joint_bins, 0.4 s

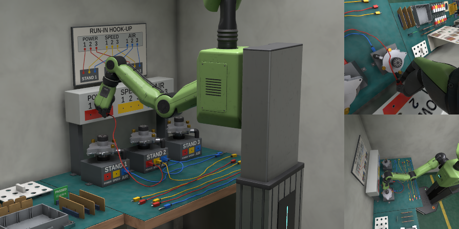R joints 57 -6 69 -104 -103, 690 -134 266, 46 -50 -73, -3 82 -58, 0, tips 16 37 124, 16 59 124, 7 45 63, -10 43 56. Torso joints 714. Base. Camera -798 1504 733, 56 -80 -21, -82 -58 -1

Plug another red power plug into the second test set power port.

135 129 112 136 130 0 128 128 128 128 128 128 128 128 128 128 128 128 128 128 128 128
